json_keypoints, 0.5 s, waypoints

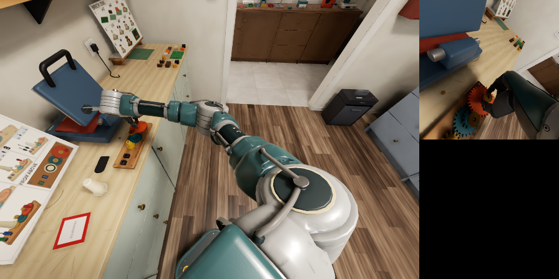R 698 -111 67, 1 1 -100, 85 -53 0, 8, tips 16 31 124, 15 64 125, 7 44 64, -10 42 57, -21 41 52. Base. Camera 111 -52 573, 45 -40 -80, -66 -75 0
{"arm": {"points": [696.7, -112.2, 186.7, 685.9, -103.3, 66.7, 709.6, -118.1, 66.7], "thumb": [15.7, 30.9, 123.7], "index": [15.3, 63.8, 124.8], "middle": [7.0, 43.9, 63.9], "ring": [-9.5, 41.6, 57.1], "little": [-21.5, 41.2, 51.8]}, "base": [0.0, 0.0, 0.000]}

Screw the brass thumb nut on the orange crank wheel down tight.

{"arm": {"points": [698.4, -110.4, 186.7, 697.6, -100.2, 66.8, 700.2, -120.1, 66.7], "thumb": [17.1, 47.4, 118.1], "index": [18.0, 46.0, 118.2], "middle": [6.9, 44.9, 63.0], "ring": [-10.6, 42.5, 55.5], "little": [-21.2, 41.3, 51.4]}}
